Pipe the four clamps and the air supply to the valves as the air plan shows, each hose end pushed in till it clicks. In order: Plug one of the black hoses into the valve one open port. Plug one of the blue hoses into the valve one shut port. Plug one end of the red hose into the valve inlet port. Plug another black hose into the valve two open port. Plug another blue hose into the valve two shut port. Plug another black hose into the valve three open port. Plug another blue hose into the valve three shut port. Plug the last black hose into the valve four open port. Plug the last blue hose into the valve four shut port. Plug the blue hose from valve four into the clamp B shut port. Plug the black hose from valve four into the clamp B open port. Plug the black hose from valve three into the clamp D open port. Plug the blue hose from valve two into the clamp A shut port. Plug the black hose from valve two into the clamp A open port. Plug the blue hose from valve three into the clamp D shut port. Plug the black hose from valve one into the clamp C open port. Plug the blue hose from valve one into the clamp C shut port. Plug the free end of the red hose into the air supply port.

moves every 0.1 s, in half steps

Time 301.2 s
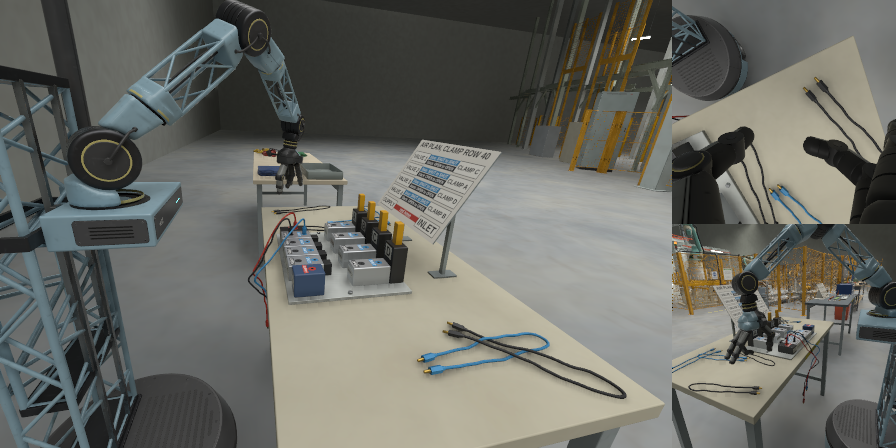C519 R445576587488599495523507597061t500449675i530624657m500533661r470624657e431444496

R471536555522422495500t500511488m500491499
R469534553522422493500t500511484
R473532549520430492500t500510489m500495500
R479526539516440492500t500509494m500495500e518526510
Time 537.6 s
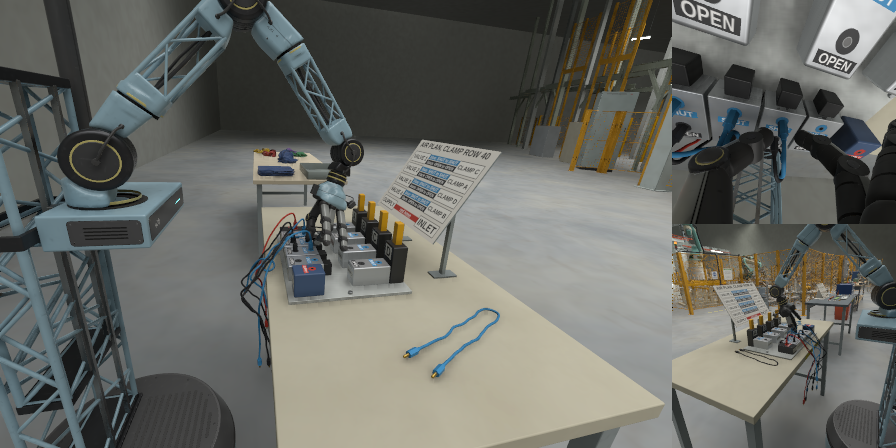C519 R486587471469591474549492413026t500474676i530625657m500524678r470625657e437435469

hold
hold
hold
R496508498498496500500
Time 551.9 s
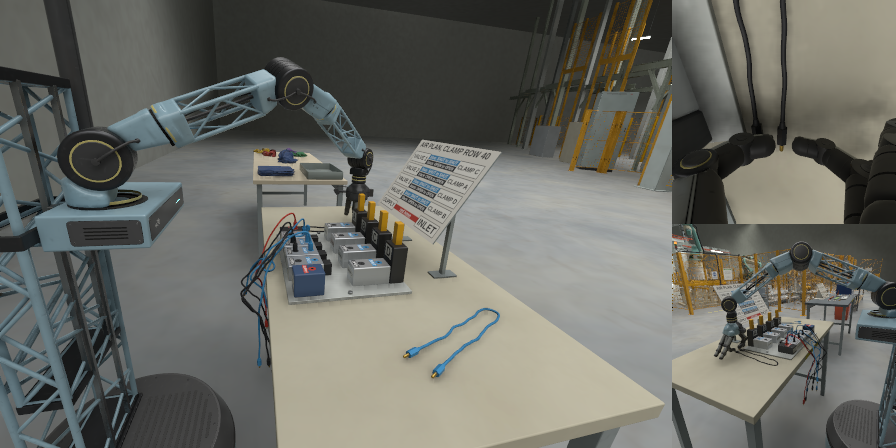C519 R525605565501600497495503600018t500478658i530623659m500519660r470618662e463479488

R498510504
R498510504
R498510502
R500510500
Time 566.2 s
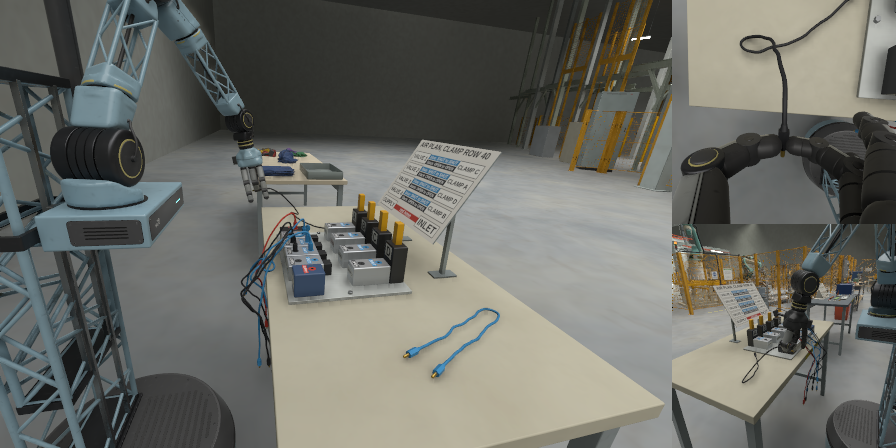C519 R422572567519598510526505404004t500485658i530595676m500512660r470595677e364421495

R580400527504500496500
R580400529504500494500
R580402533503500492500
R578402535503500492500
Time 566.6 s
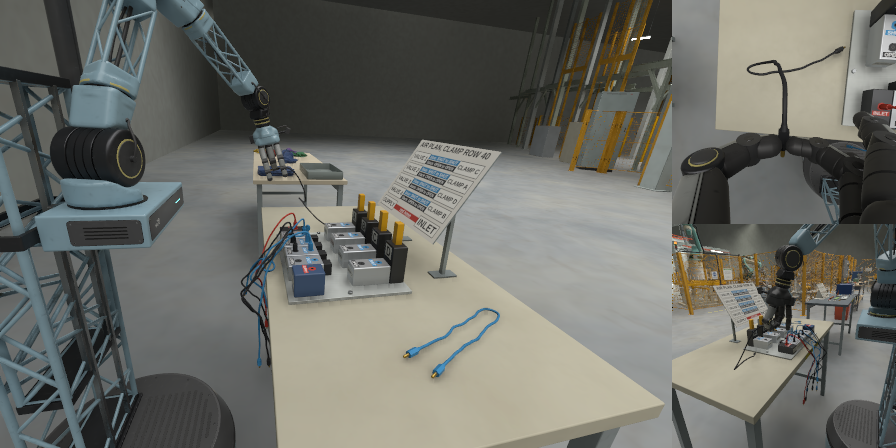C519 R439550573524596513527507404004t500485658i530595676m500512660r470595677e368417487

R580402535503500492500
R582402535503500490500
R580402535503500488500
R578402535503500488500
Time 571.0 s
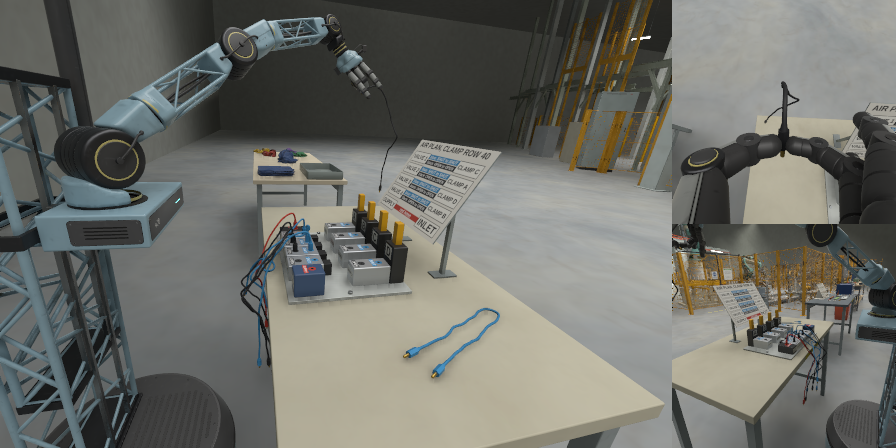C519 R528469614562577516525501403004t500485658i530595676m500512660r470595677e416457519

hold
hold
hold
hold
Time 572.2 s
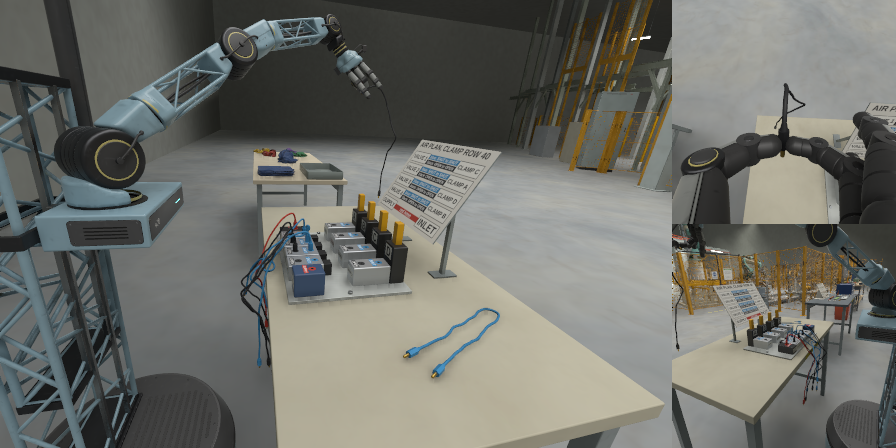C519 R528469614562577516525501403004t500485658i530595676m500512660r470595677e416457519

hold
hold
hold
hold
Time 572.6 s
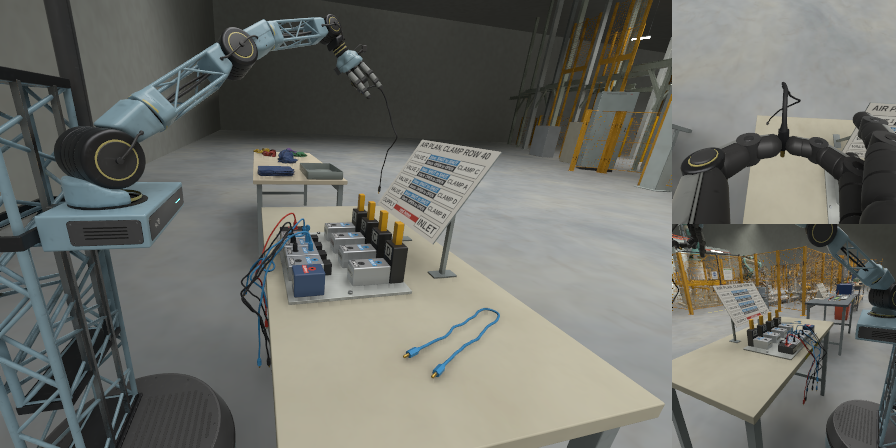C519 R528469614562577516525501403004t500485658i530595676m500512660r470595677e416457519

hold
hold
hold
hold
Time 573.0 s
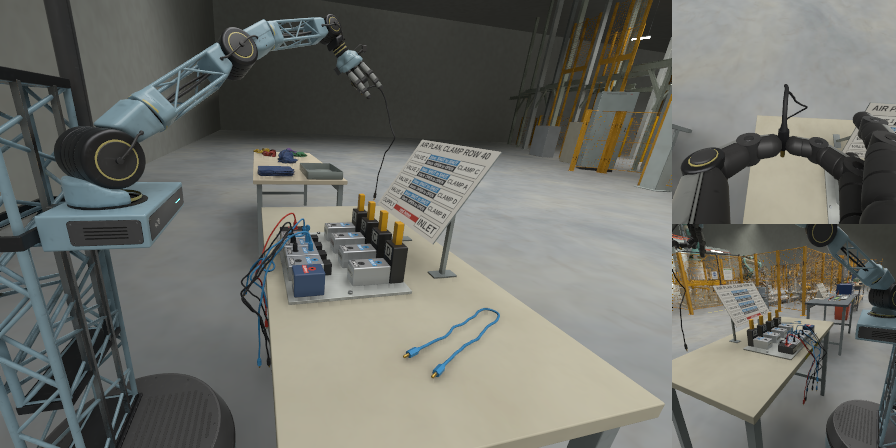C519 R528469614562577516525501403004t500485658i530595676m500512660r470595677e416457519

hold
hold
hold
hold
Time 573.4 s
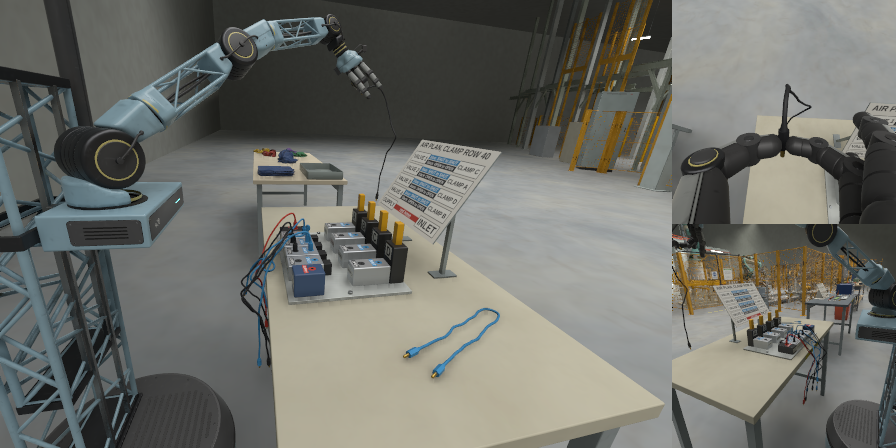C519 R528469614562577516525501403004t500485658i530595676m500512660r470595677e416457519

hold
hold
hold
hold
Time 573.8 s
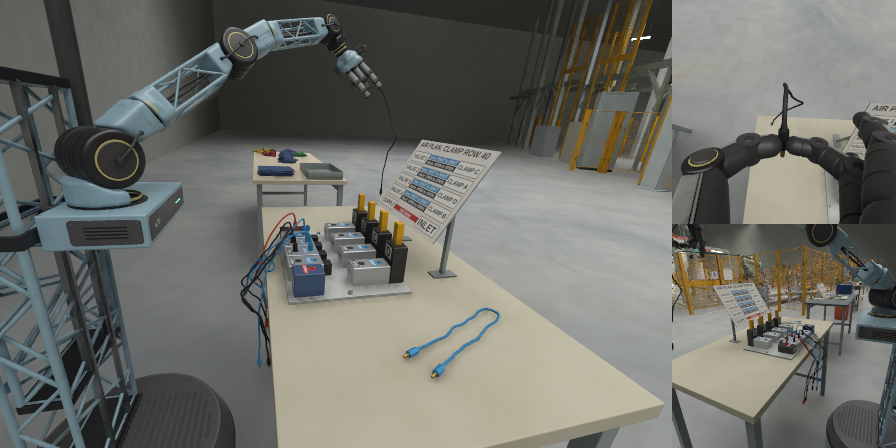C519 R528469614562577516525501403004t500485658i530595676m500512660r470595677e416457519

hold
hold
hold
hold
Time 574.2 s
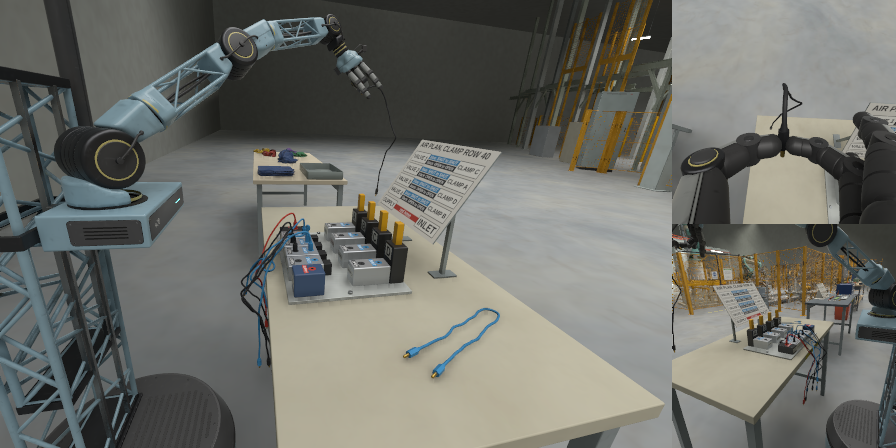C519 R528469614562577516525501403004t500485658i530595676m500512660r470595677e416457519

hold
hold
hold
hold
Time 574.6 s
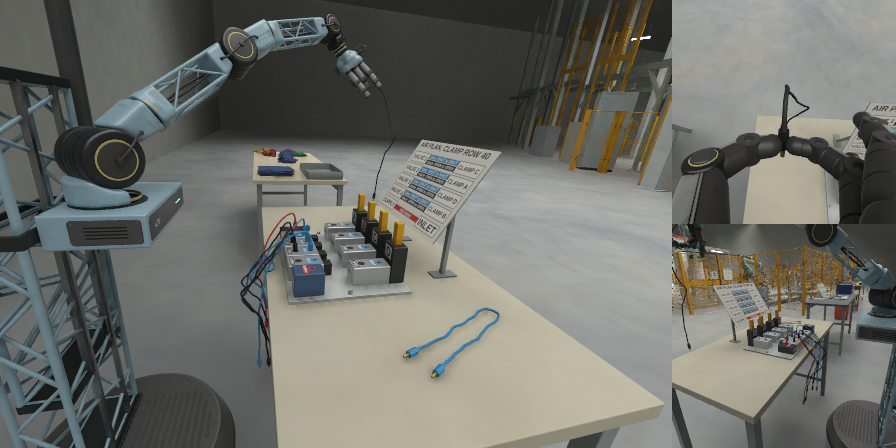C519 R528469614562577516525501403004t500485658i530595676m500512660r470595677e416457519

hold
hold
hold
hold
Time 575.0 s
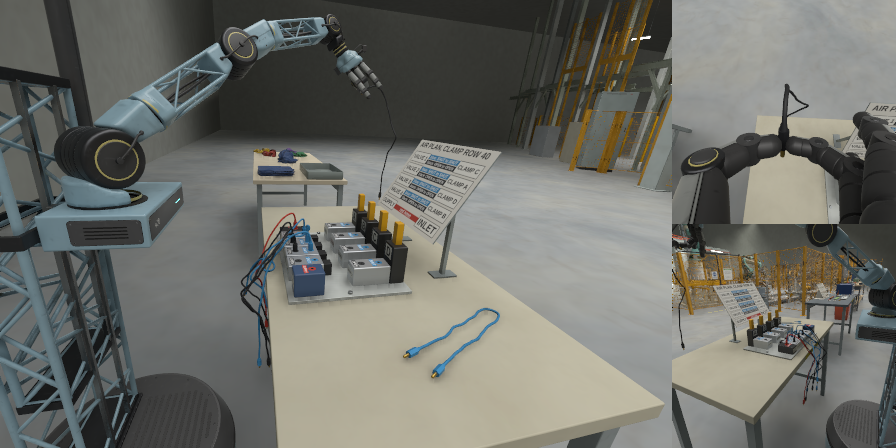C519 R528469614562577516525501403004t500485658i530595676m500512660r470595677e416457519

hold
hold
hold
hold
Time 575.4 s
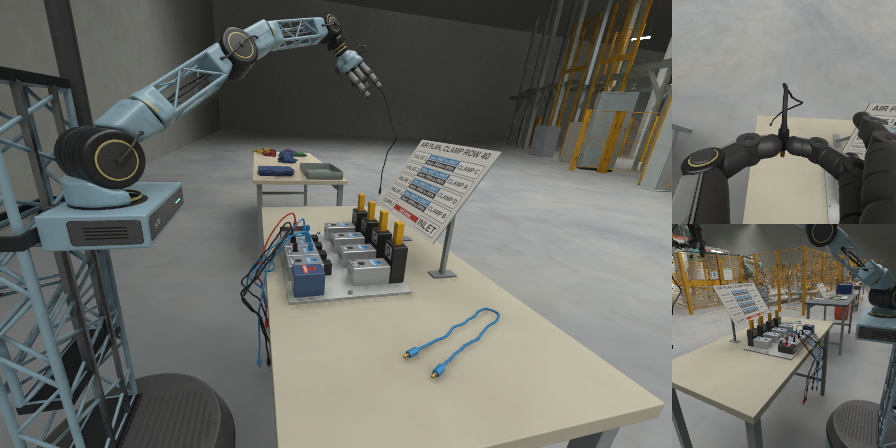C519 R528469614562577516525501403004t500485658i530595676m500512660r470595677e416457519

hold
hold
hold
hold
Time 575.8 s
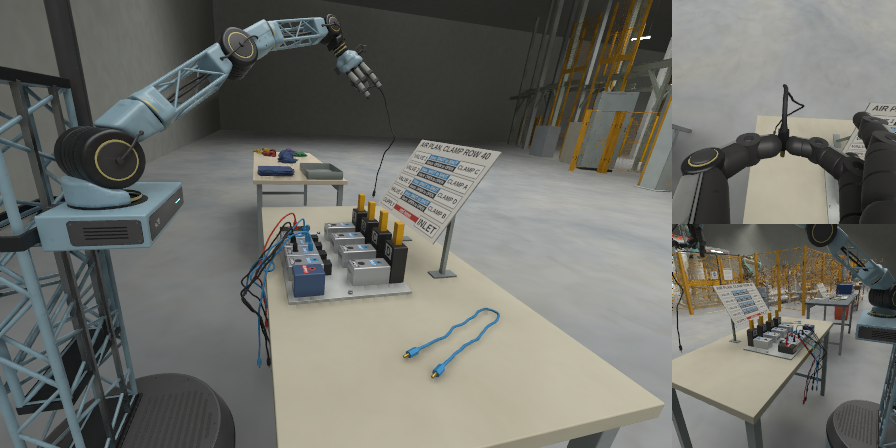C519 R528469614562577516525501403004t500485658i530595676m500512660r470595677e416457519

hold
hold
hold
hold
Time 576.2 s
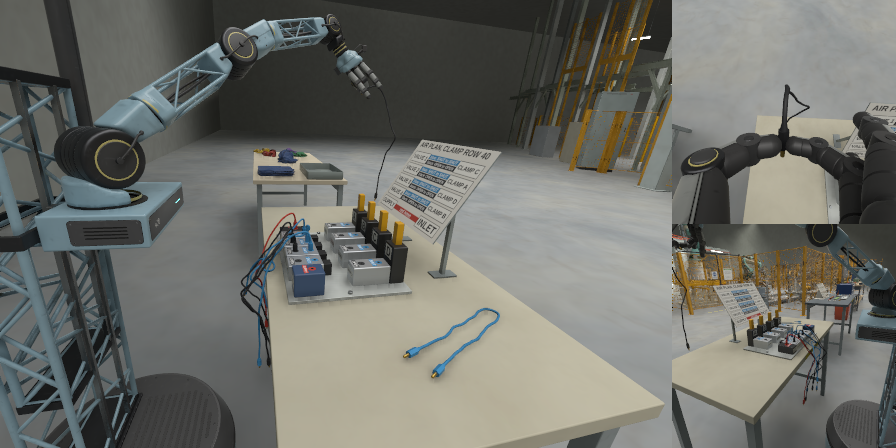C519 R528469614562577516525501403004t500485658i530595676m500512660r470595677e416457519

hold
hold
hold
hold
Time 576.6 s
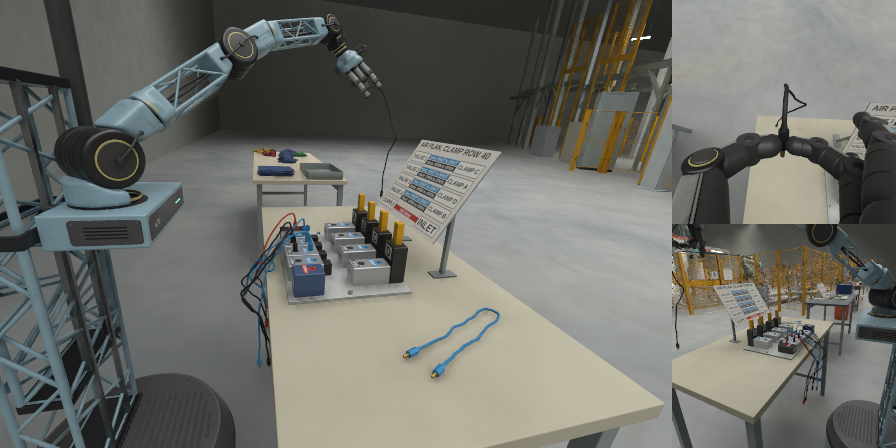C519 R528469614562577516525501403004t500485658i530595676m500512660r470595677e416457519

hold
hold
hold
hold
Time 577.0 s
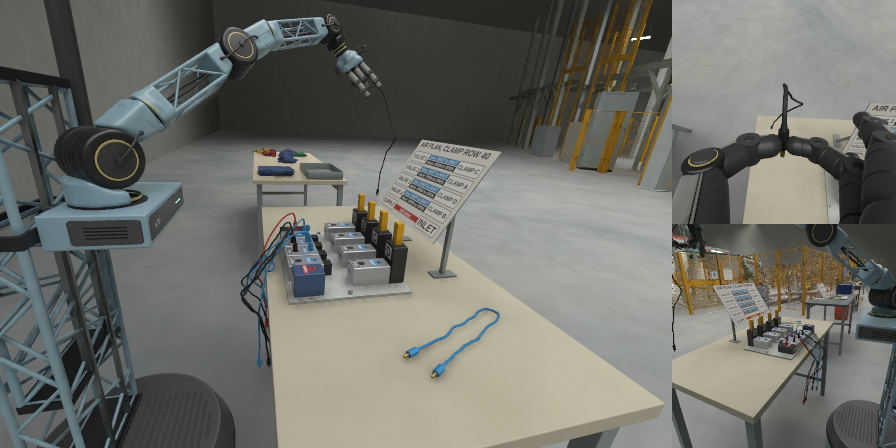C519 R528469614562577516525501403004t500485658i530595676m500512660r470595677e416457519

hold
hold
hold
hold
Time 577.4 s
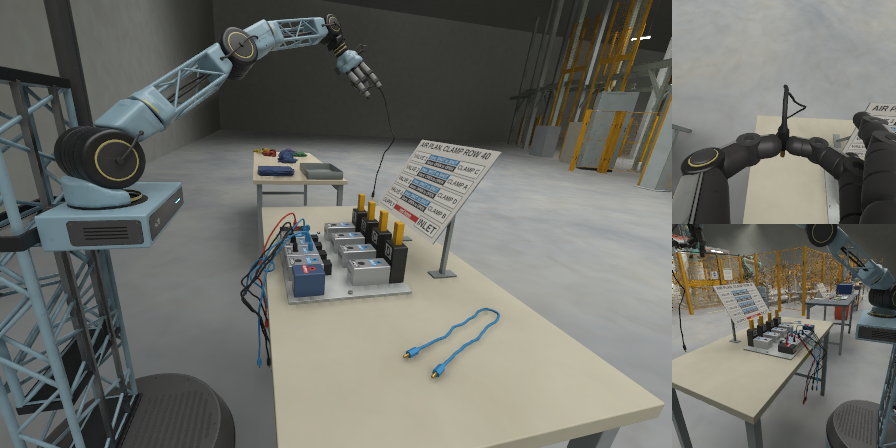C519 R528469614562577516525501403004t500485658i530595676m500512660r470595677e416457519

hold
hold
R500506498
R500516498t500520486
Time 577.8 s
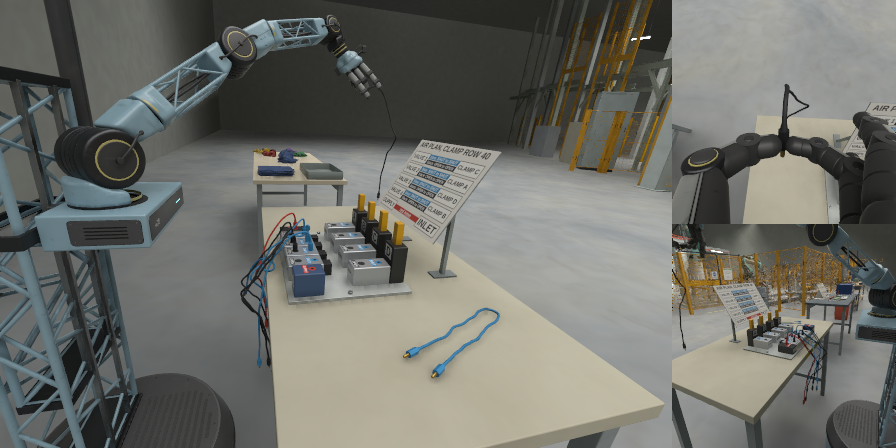C519 R528470614562577516525501403004t500485658i530595676m500512660r470595677e416457519

R498530496
R496542494
R493558490
R491570491
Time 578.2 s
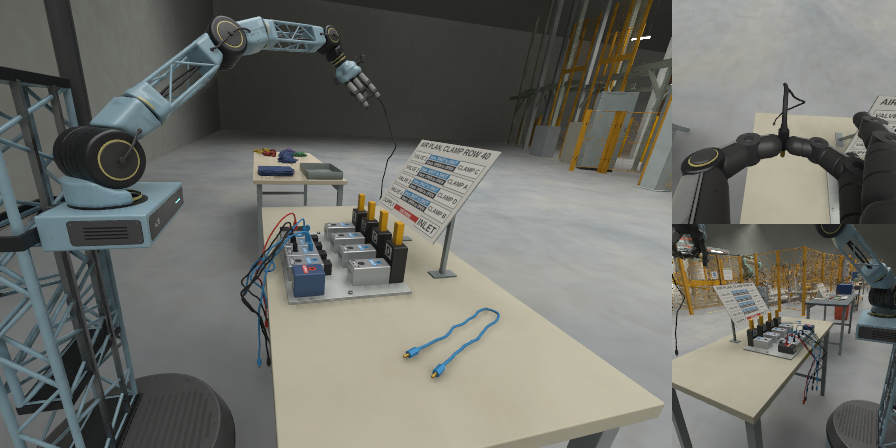C519 R527481612562577516525501403004t500485658i530595676m500512660r470595677e408451518

R485578485500500502500
R475580478500500504500
R460580467498498506500
R445580459499498510500
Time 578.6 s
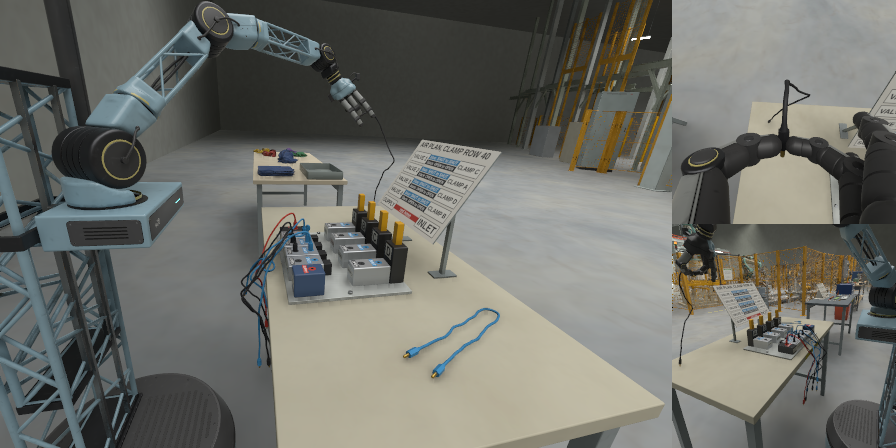C519 R521499607559579517526501403004t500485658i530595676m500512660r470595677e399443515

R433582452497500512500
R420582445497500512500
R414582439497500512500
R412582438495500514500
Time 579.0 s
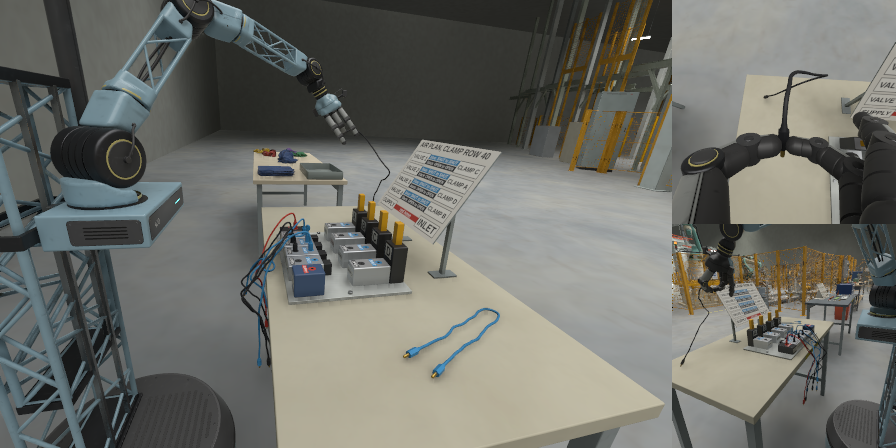C519 R503517595552584516526502403004t500485658i530595676m500512660r470595677e388433508

R412584440495502514500
R410586444495502512500
R408588448495500512500
R409588454495500512500
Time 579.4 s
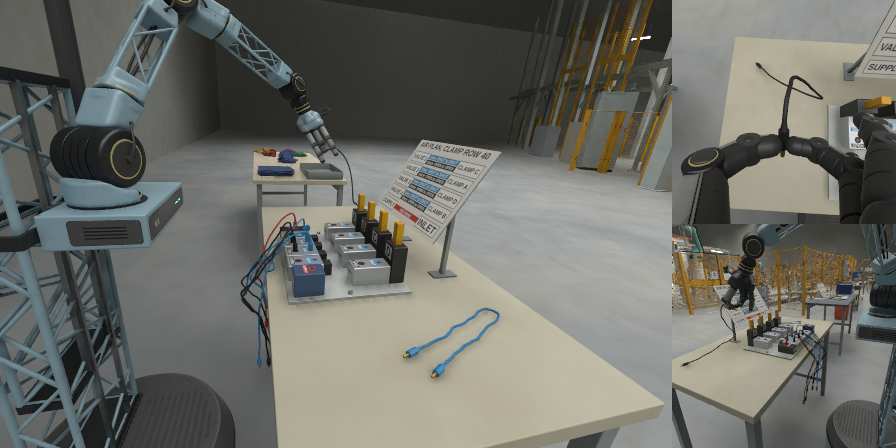C519 R484536583545588514525502403004t500485658i530595676m500512660r470595677e379426502

R409592460495502510500
R408592466495502510500
R406594468495500510500
R408594470495500510500
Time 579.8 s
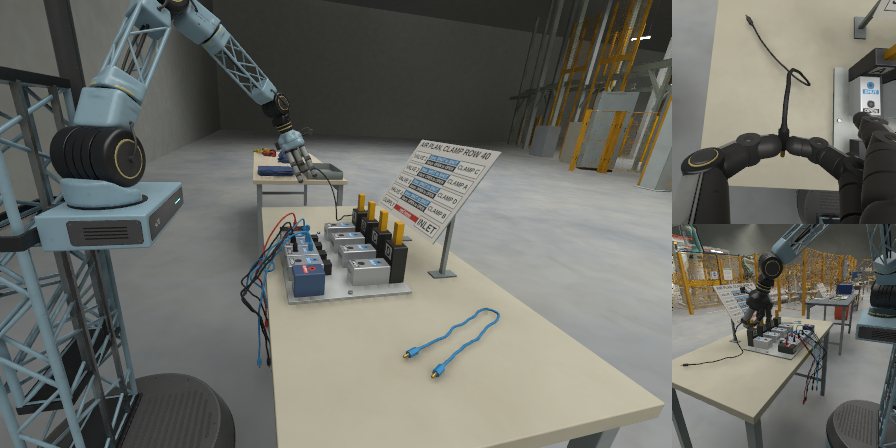C519 R464557576539592510525500403004t500485658i530595676m500512660r470595677e372426502

R406594472497500510500
R406594472497500510500
R408594470497500510500
R408590470497500510500
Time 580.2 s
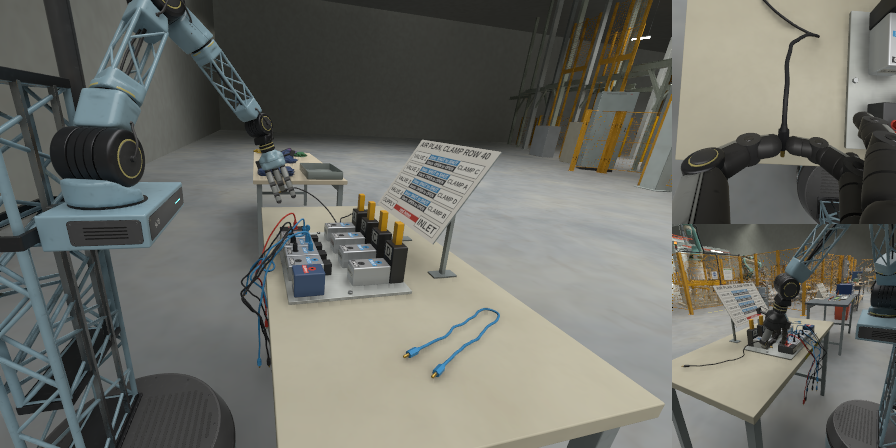C519 R444578570532594508525500403004t500485658i530595676m500512660r470595677e367428506

R408584474499500512500
R410576474499500512500
R412568474497500510500
R414558475497500508500
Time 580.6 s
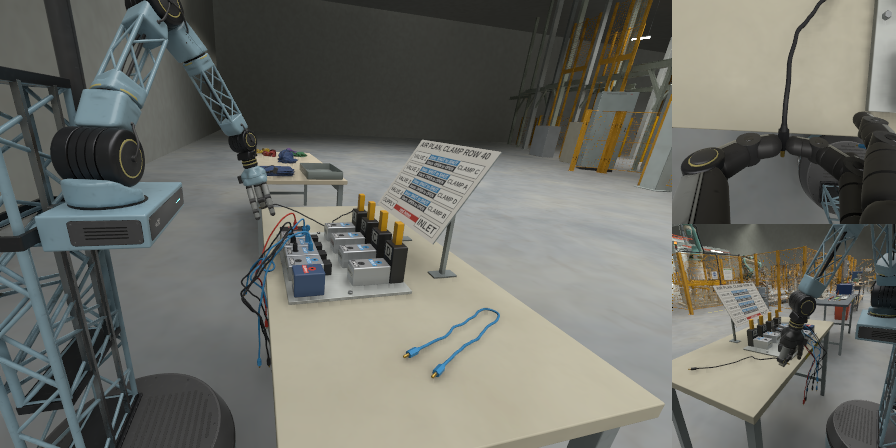C519 R424594564526596507525500403004t500485658i530595676m500512660r470595677e363432510

R418552479498500506500
R424550479
R433548482
R443544486
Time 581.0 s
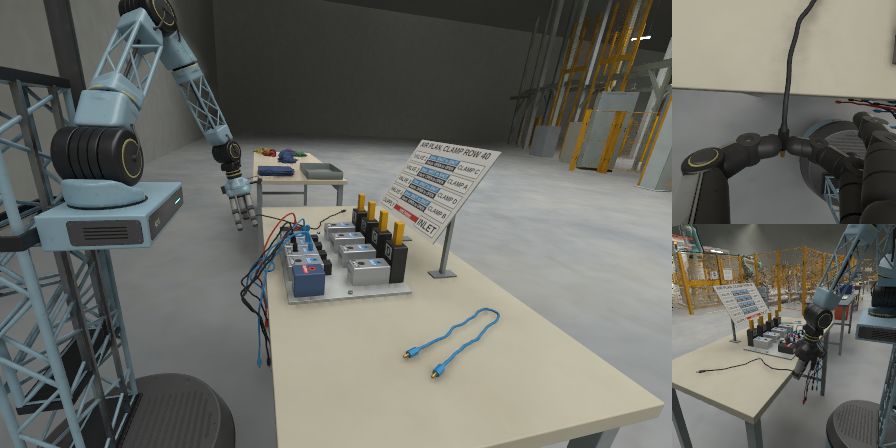C519 R408605560524597506524500403004t500485658i530595676m500512660r470595677e356435515

R459542489
R469538490
R478532493
R486524497
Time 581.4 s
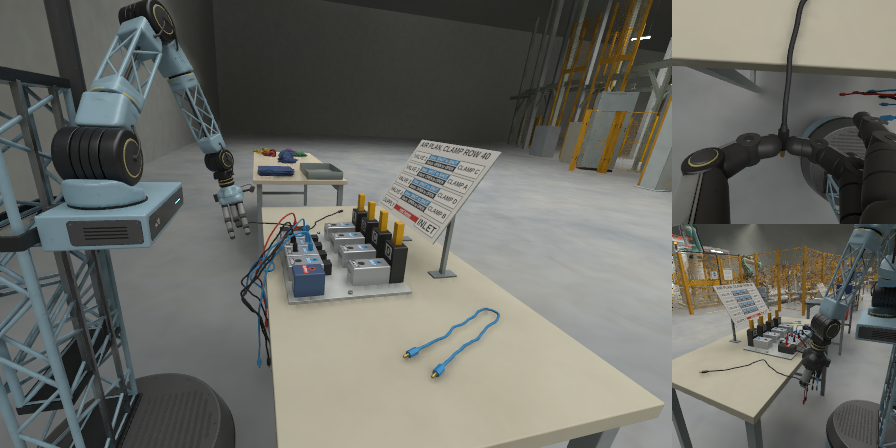C519 R402613559524597506524500403004t500485658i530595676m500512660r470595677e352440519

R492518499
R494512498
hold
hold
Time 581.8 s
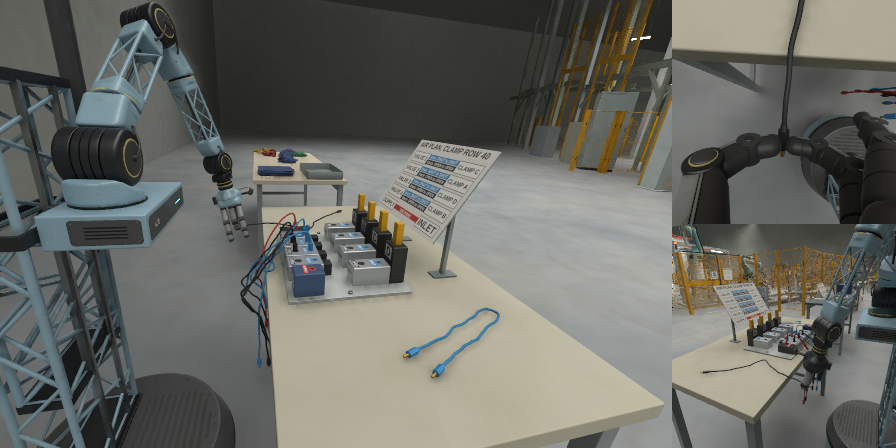C519 R401615559524597506524500403004t500485658i530595676m500512660r470595677e351442521

hold
Rt500512492i500501499m500478486r500501499
R500500500t500499509i500509495m500493505r500509495
Rt500466523i500519490m500532522r500517491
Rt500438520i500521487m500567520r500517490
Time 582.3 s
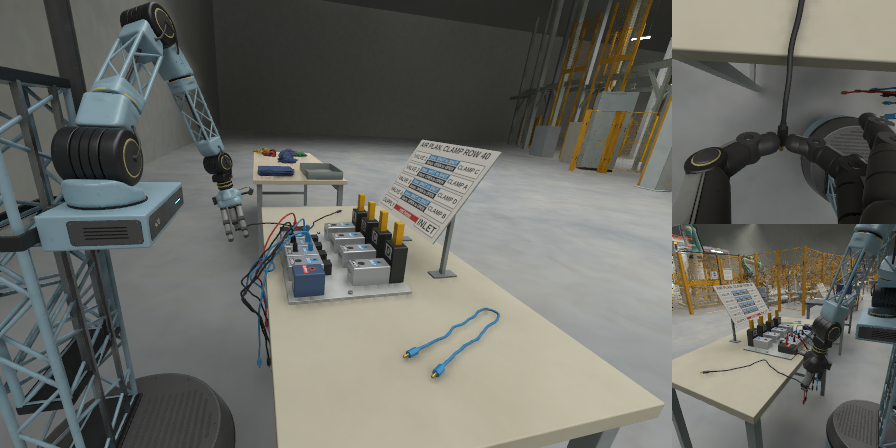C519 R401615559524597506524500403015t500478669i530605671m500516671r470604672e351442521

Rt500434508i500516489m500567509r500516489
Rt500452497m500543497r500513490
Rt500475494i500507494m500522494r500511491
Ri500505496
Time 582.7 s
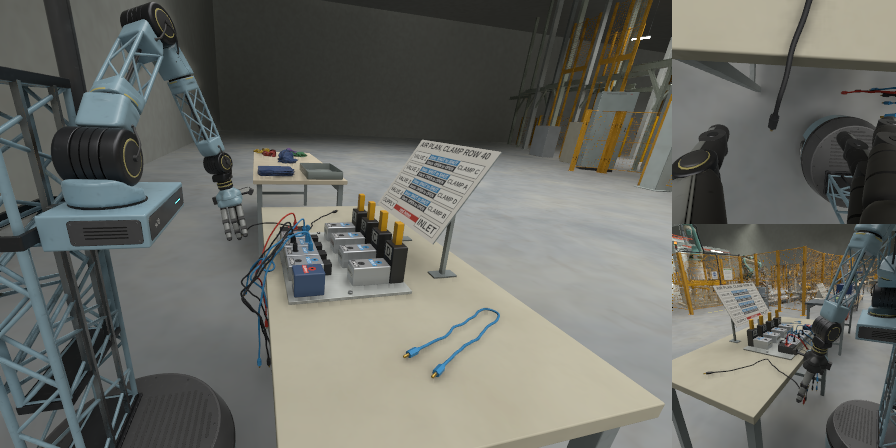C519 R401615559524597506524500403144t500415679i530617663m500582681r470620661e351442521

Rt500495498i500505496m500506498
Rt500496499i500505496
Ri500504496
R500498500500496502500t500502500i500503497m500497500
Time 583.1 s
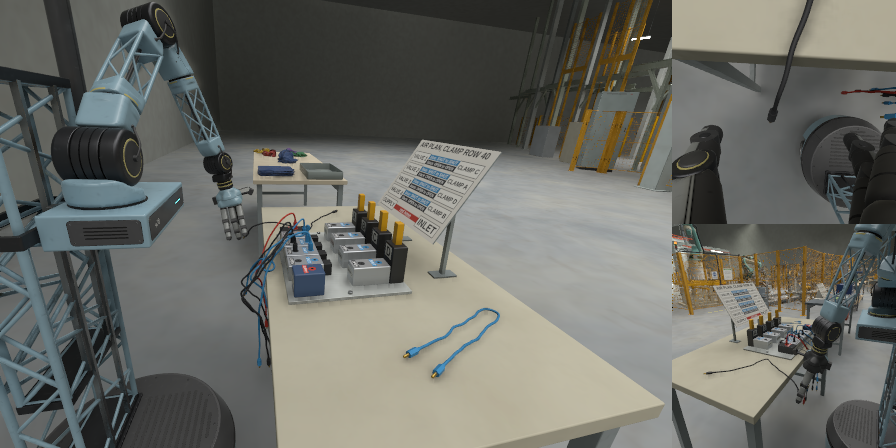C519 R401615559523597506524500403152t500408676i530622659m500590678r470625657e351442521

R500494498500488504500t500507500m500494500
R502488498498476504500t500509500m500491500
R502480498496460504500t500510499m500490500
R502472498494446504500t500509499m500490500
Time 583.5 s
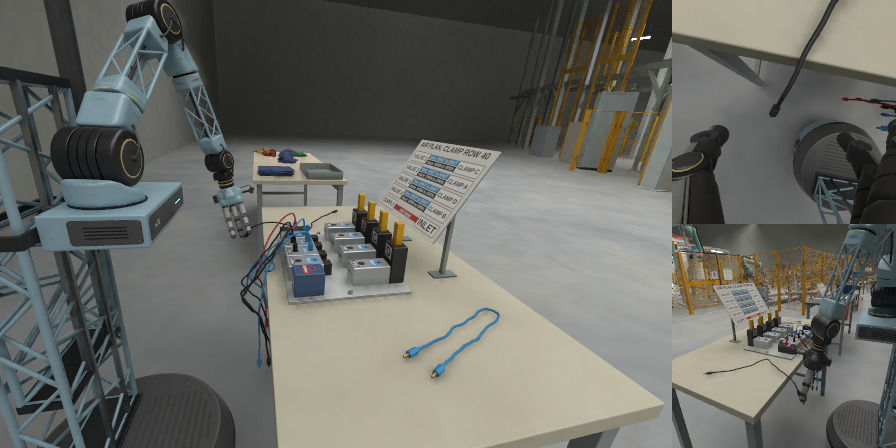C519 R401612559520598509542500409140t500417676i530624657m500580678r470625657e359438518

R502466498492432503500t500508500m500490500e569462457
R502462500492424501500t500507500m500490500
R502460500494422498500t500507500m500489500
R502460498496422498500t500507500m500489500
